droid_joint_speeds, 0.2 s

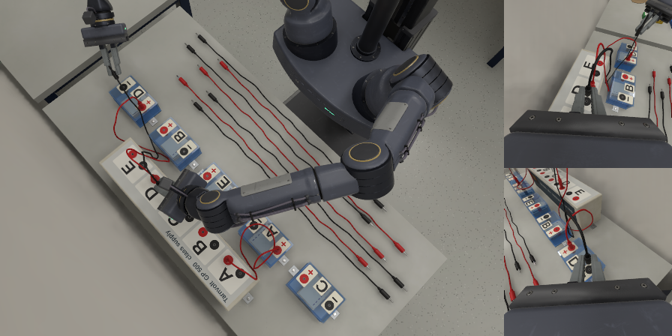R joints 62 51 46 65 -1 62 -93, 569 -426 136, 44 64 -63, 82 -57 0, 11. L joints 3 66 35 51 -6 49 -66, 683 -59 186, 20 -75 -64, -96 -26 0, 11. Torso joints 512. Base. Camera 690 268 1131, -20 -21 -96, -73 68 0

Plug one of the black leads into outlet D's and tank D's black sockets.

[0.02, 0.16, -0.04, 0.02, -0.03, -0.12, -0.12, 1.00, 0.06, 0.12, 0.00, 0.05, -0.01, -0.13, -0.10, 1.00, 0.000, 0.000, 0.000, 0.00]
